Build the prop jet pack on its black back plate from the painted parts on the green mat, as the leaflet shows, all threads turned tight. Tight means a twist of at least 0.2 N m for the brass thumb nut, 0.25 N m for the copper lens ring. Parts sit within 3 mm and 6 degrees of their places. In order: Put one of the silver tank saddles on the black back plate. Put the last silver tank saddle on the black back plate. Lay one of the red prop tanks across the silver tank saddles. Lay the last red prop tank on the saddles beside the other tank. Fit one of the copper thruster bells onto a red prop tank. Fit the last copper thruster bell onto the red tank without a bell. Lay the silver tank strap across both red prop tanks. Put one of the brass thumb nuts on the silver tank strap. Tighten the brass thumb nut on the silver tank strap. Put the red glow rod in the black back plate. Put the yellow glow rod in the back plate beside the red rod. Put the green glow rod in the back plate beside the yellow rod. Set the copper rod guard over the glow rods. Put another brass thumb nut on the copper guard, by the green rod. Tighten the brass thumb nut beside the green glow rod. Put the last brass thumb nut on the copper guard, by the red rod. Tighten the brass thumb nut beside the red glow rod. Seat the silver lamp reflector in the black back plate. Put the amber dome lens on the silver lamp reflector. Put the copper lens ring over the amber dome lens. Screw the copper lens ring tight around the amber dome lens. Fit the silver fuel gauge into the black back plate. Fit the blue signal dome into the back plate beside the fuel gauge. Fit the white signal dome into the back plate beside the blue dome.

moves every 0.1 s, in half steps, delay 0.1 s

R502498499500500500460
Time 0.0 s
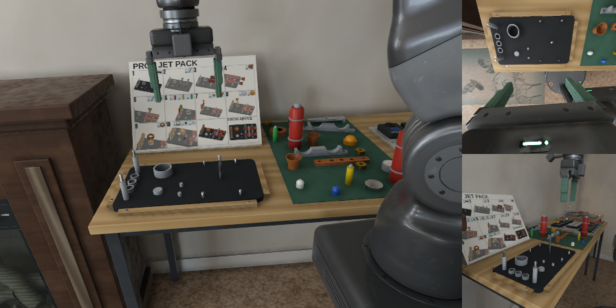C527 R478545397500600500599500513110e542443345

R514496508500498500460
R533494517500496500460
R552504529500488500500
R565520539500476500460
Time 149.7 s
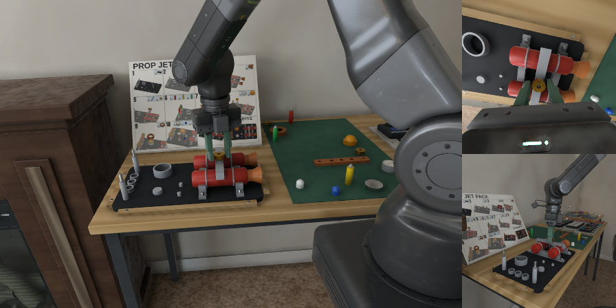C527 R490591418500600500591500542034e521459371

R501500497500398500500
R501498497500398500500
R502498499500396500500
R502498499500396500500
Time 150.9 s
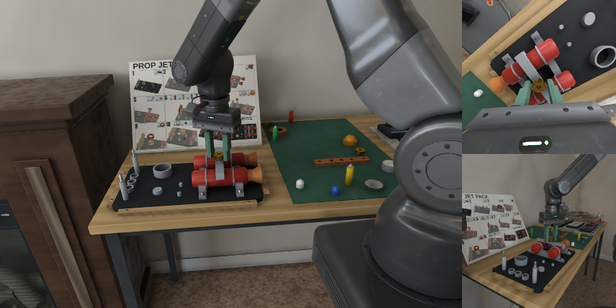C527 R490591418500600500406500534034e521459372

R501498497502404499500
R501498497500440500500
hold
hold
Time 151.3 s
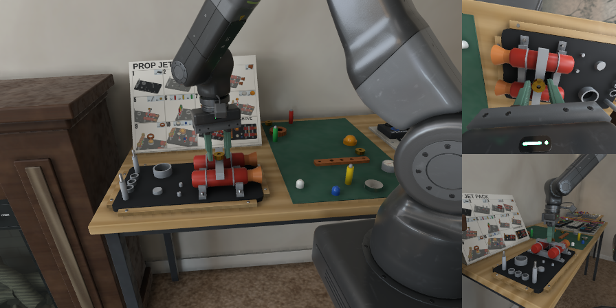C527 R490591418500600500405500470034e521459371

hold
R502498499500500500466
hold
hold
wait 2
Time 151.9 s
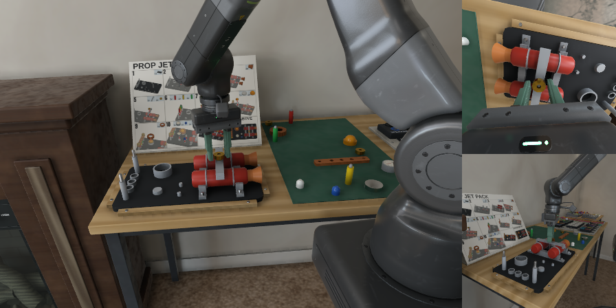C527 R490591418500600500405500469026e521459371

hold
R502500499501522502500
R502500499501564502500
R502500499500592500500
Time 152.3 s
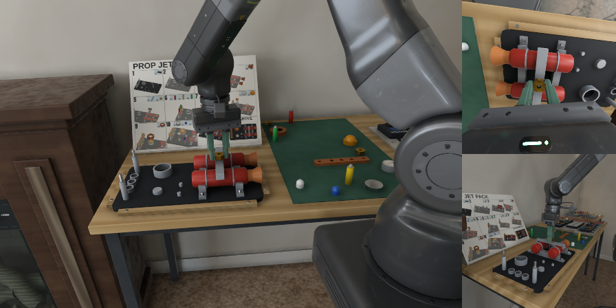C527 R490591418500600500403500475024e521459371

R502498499500598500500
R502498499500598500500
R502498499500600500500
R502498499500600500500
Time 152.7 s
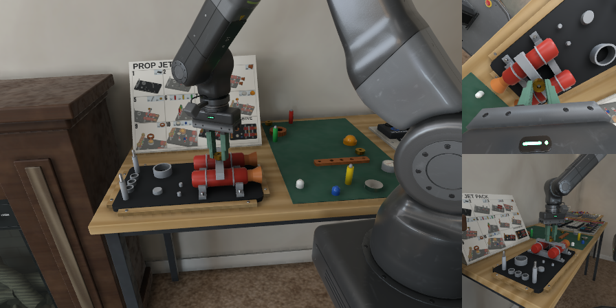C527 R490591418500600500415500553024e521459371

R502498499501600502500
R502498499501600502500
R502498499500600500500
R502498499500600500500
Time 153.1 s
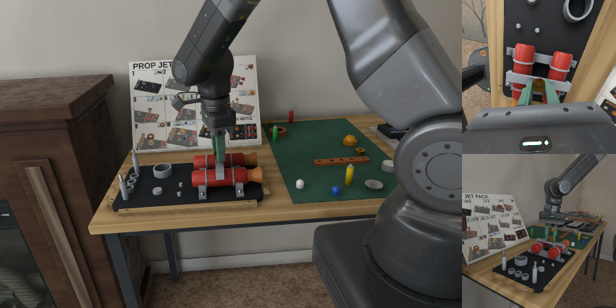C527 R490591418500600500467500594024e521459371

R502498499501600502500
R502498499501598502500
R502498499500598500500
R502498499500600500500
